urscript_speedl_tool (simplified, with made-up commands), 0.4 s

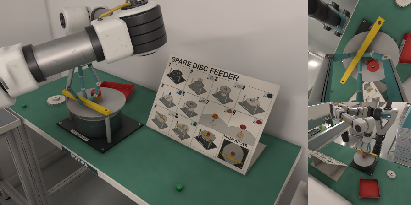R -249 484 833, 0 100 0, 62 0 78, 19, tips 0 -19 199, 12 8 199, -12 8 198. Base. Camera 627, 0 51 86, 100 0 0

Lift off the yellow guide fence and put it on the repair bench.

speedl(in_tool([0.000, -0.002, -0.011, 0.00, 0.00, -0.01]), a=5)
rq_move(249)
set_thumb([0.000, 0.000, 0.000])
set_index([0.000, 0.000, 0.000])
set_middle([0.000, 0.000, 0.000])
set_base([0.000, 0.000, 0.000])
